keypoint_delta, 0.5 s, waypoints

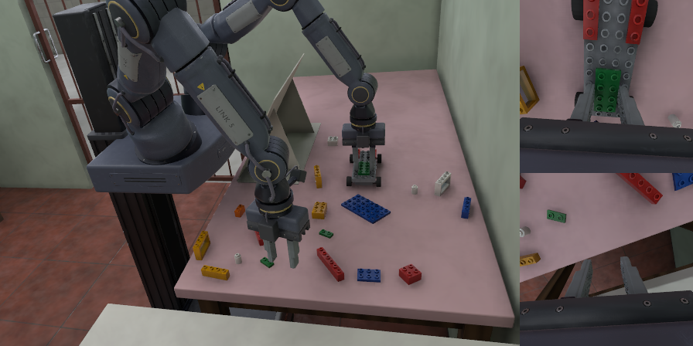R -33 580 657, 0 100 0, 87 0 -50, 38. L 209 629 1059, 0 100 0, 97 0 -24, 31. Base. Camera 1417, -7 50 86, 99 14 0

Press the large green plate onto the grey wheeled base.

R501500500501501500501501500 L500503500471500508530500494 B500500500
